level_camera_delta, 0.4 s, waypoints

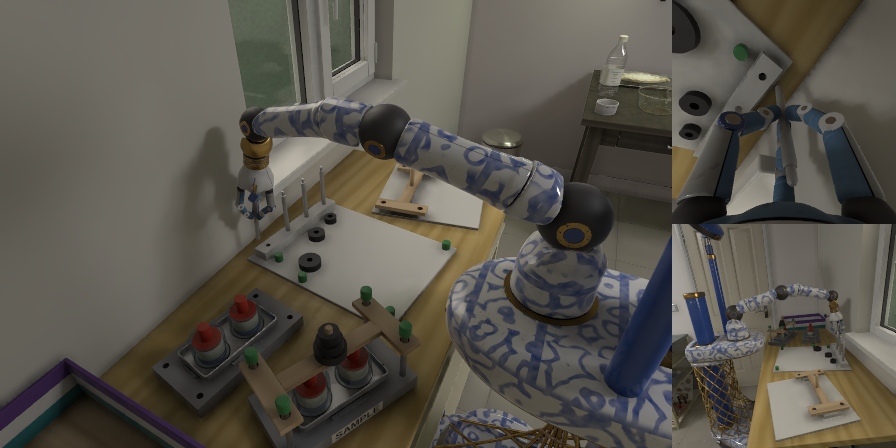R -236 613 931, -18 98 8, -88 -20 43, 7, tips 0 -12 146, 9 5 146, -11 6 146. Base. Camera 744, -3 58 82, 100 5 0

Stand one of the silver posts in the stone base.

R484447353500499497493t500507496i490495494m510494494 B500500500
